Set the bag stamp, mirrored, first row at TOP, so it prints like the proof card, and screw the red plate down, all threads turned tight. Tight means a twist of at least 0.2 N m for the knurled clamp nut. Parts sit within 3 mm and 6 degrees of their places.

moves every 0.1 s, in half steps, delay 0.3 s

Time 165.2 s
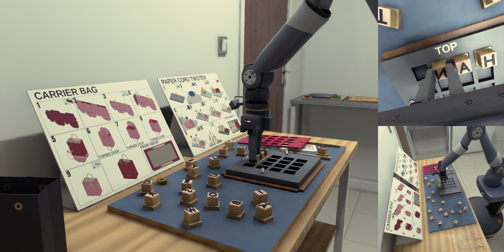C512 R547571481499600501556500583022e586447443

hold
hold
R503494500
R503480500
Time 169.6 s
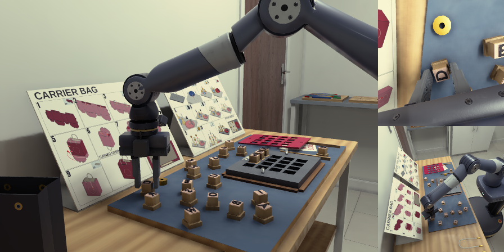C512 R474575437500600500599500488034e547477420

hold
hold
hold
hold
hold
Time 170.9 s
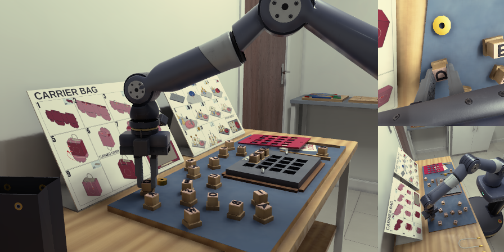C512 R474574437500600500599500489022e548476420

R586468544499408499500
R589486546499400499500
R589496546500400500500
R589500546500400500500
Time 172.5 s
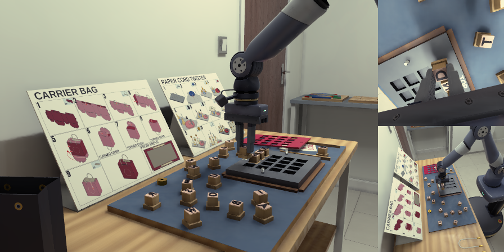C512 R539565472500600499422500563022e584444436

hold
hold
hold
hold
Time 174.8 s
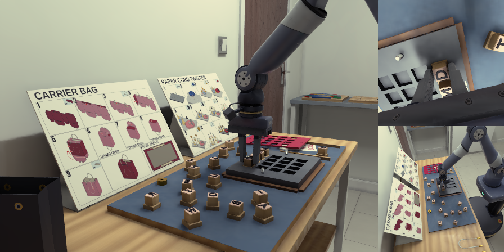C512 R541572473500600500416500555028e582447439

R499466499
R489468497500502500500
R462480491500504500500
R432494484500508500500
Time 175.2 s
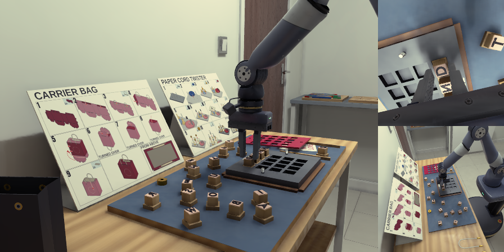C512 R541568473499600500416500555028e584445438

R406500479500510500500
R392500477500512500500
R389504477500512500500
R396510478500512500500
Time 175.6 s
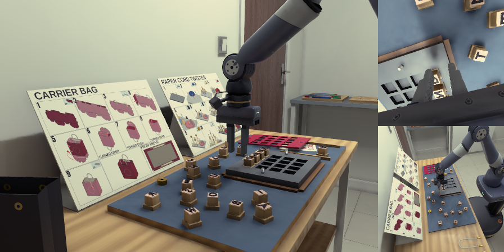C512 R530565470500600500419500559028e581446436

R422520483500508500500
R452524490499504501500
R480516495499502501500
hold
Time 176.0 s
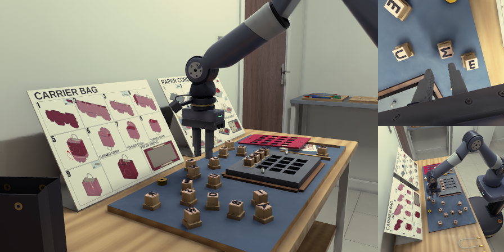C512 R506566465500600500424500566028e568456434

hold
hold
hold
R501508501500502500506
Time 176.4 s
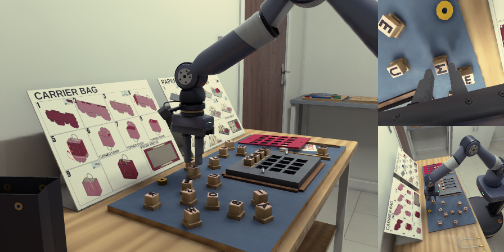C512 R502570464500600500425501567028e563461434

R501516499
R501520499
R503520500
R503516500
R503510500
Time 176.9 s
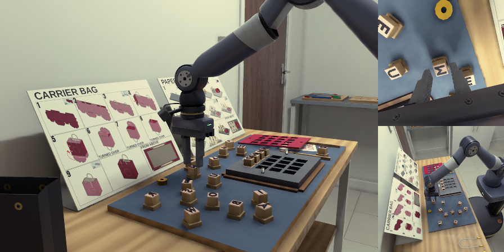C512 R502572464500600500426501567034e562462435

hold
hold
hold
R501498499501500501466
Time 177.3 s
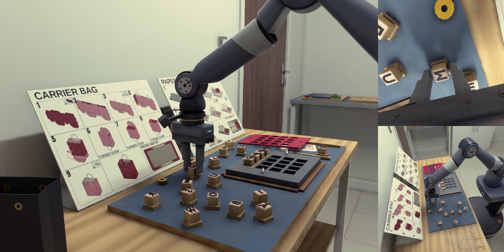C512 R502575464500600500426501567034e561464435

hold
hold
R501498501
hold
hold
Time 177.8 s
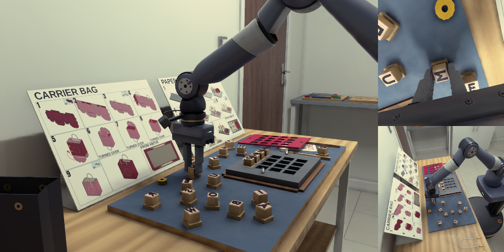C512 R502575464500600500426500567023e561463435

R509490503500508500500
R517476505500520500500
R534454514500542500500
R554434522500568500500
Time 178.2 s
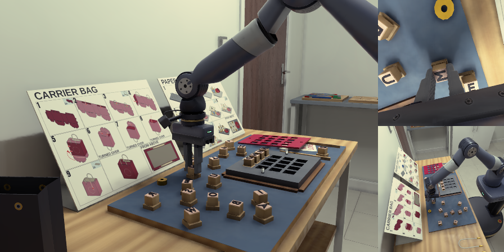C512 R502575464500600500426500567022e561464435

R566434527500588500500
R571458530499594499500
R571480530499596499500
R574492530501598499500
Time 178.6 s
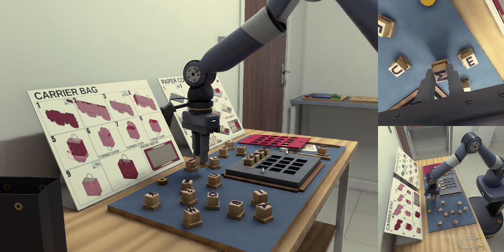C512 R509566467499600500451499587022e568456435

R574496530501598499500
R573498531500598500500
R571500530500596500500
R574500530501598499500
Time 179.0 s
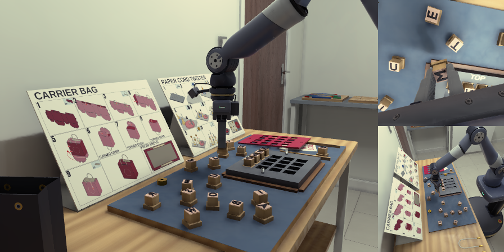C512 R524560474500600500522500598022e578448436

R574498530500600497500
R571498530500598500500
R573498531500598500500
R573498531501598499500
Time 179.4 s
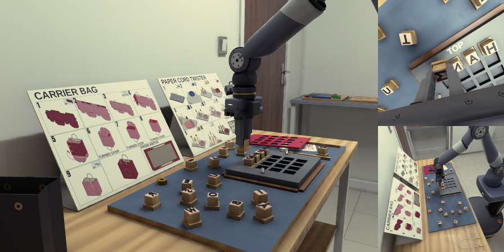C512 R540560481500600500582500557022e586444439

R568506527501590499500
R556516523501576499500
R540526516500556500500
R520532508500528500500
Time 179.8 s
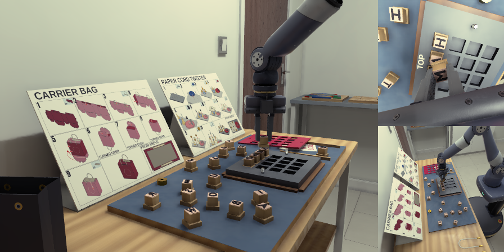C512 R556560488500600500599500485022e594442442

R510526501500510500500
R503512500
hold
R500498500500500500500
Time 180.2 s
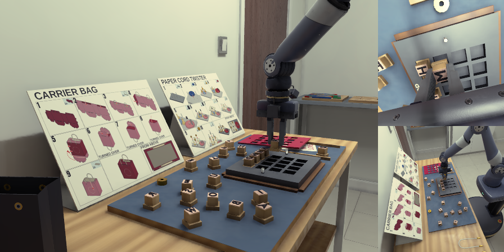C512 R565566492500600500584500446022e597443446

hold
R501502499
R503506500503502500500
R503510500
R501510499503500500500
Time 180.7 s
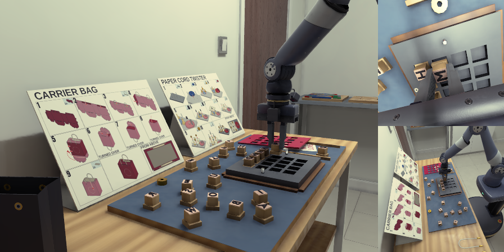C512 R565567492500600500583500445022e596444447

R500510500
R500510500
R503510500
R503510500
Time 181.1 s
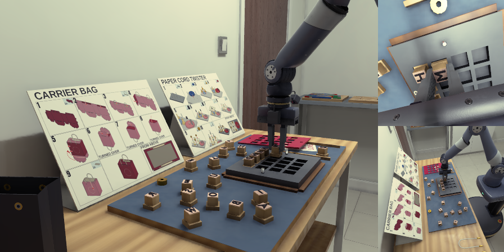C512 R565569492500600502583501444022e596444448

R501508499
hold
hold
hold
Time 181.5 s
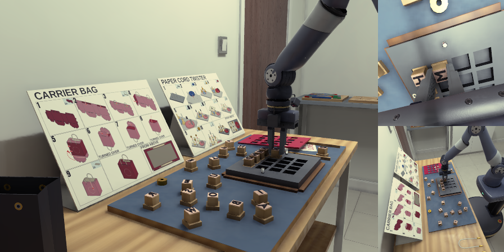C512 R565572492500600502583501444022e595446449

R501500501500500500510
R501500501500500500506
hold
R501498499
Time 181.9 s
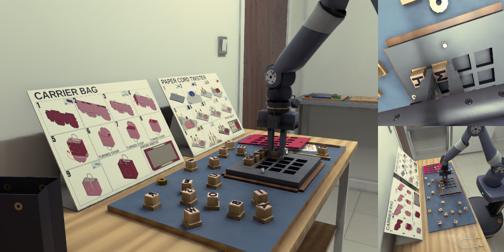C512 R565572492500600502583501444022e595446449

R501490499
R501476499
R497466489
R492464473500502500500
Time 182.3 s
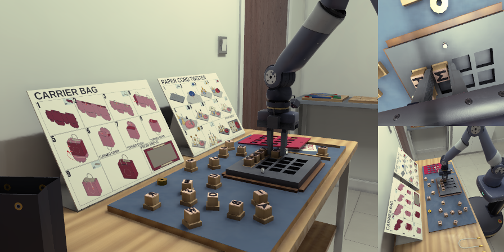C512 R565572492500600502583501444028e595446449

R483474445500506500500
R471488411499510501500
R464496388499512501500
R462498380499512499500
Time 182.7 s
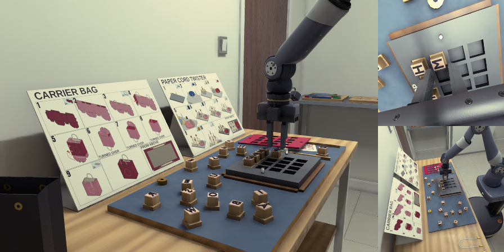C512 R564565488500600502582501443028e596442444

R461500379499514499500
R460500378499514501500
R459500375499514501500
R461500376497514500500
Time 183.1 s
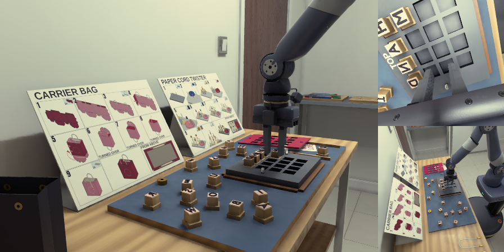C512 R556565463500600501577501436028e594437432

R460500378497512500500
R460498378499512501500
R461502376499514501500
R462506383497514500500
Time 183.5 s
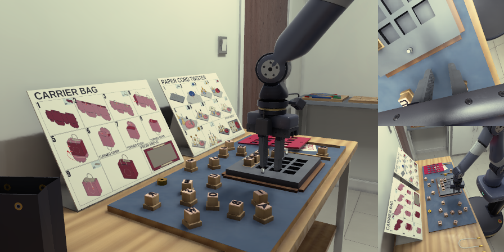C512 R547565436500600501570500428028e590435419

R467514402497510500500
R478522434499506501500
R488522463499504501500
hold
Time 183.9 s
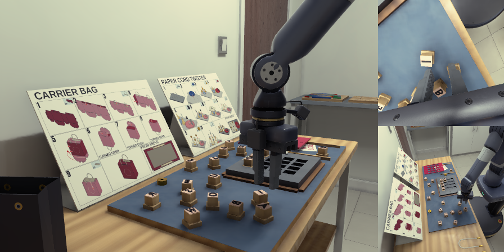C512 R539566410500600500563500422028e585436407

R500502497
hold
R501500501500500500500
hold
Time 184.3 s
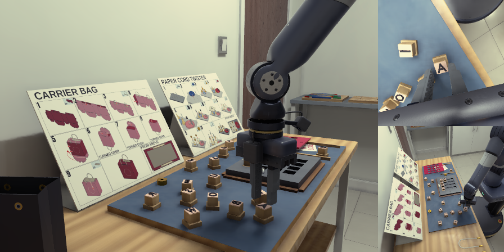C512 R536569403500600500561500421028e580438403

R501498501
hold
R501500501500500500506
R501508501
R503516500500502500500
R504522501
R504522501
R501516501
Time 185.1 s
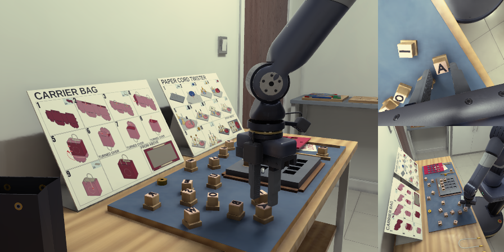C512 R536570403500600500561500421034e580439403

R501510501
hold
hold
hold
